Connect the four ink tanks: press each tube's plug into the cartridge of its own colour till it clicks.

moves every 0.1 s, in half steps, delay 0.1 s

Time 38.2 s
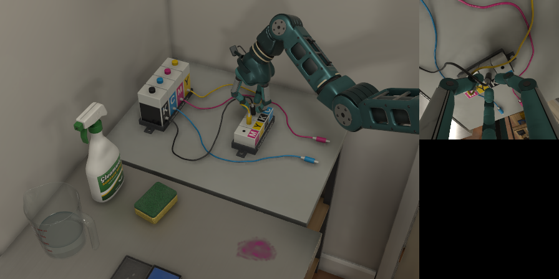C544 R520751541500600500600500506022t500481653i517510653m484509653e573710488

Rt500505500i495497500m505497500
Rt500505500i495497500m505497500
Rt500506500i495497500m506497500
Rt500506500i495497500m506497500
Rt500500499i499499499m506497499
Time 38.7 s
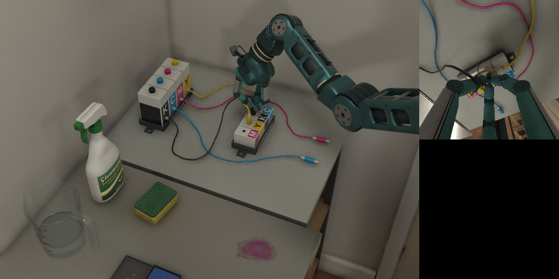C544 R520751541500600500600500506007t500488653i511506653m491505653e573710488

Rt500506498i493496497m506496497
Rt500509496i490494494m509495494
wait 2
R501508498
R504514495t500509496i490494495m507496496
R504520495i489493494m508495496
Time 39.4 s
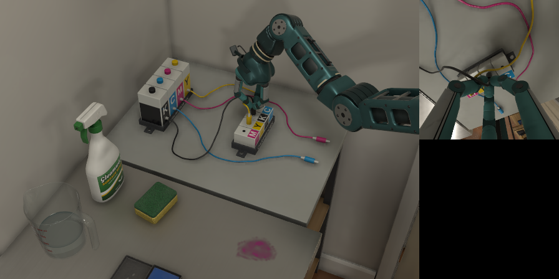C544 R520751541500600500600500506002t500489653i509505653m495503651e573710488

R504526495t500507496i491495495m506497497
R504532495
R504536495
R503534497
R501528498
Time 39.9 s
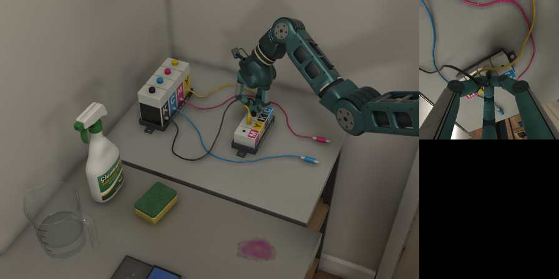C544 R521752540499600501600501506002t500489652i509505652m495503651e574711487

hold
hold
R501522498498500499500t500506498i493496497m504498498
R501514498t500498499i500500499m496502500
R500508500498500499500t500490500i508505500m487507501
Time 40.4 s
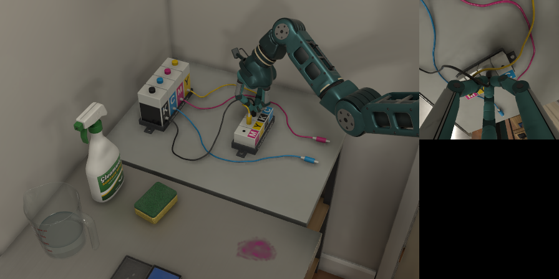C544 R521752540499600502600501506002t500489653i509505652m495503651e574712487

R500500500t500488500i511506500m485509502
R501482498503500503500t500488501i512507501m487507502
R503460497509502508500t500491500i507504501
R506440492515502513500i503501500m498501500
R513426485520500517500
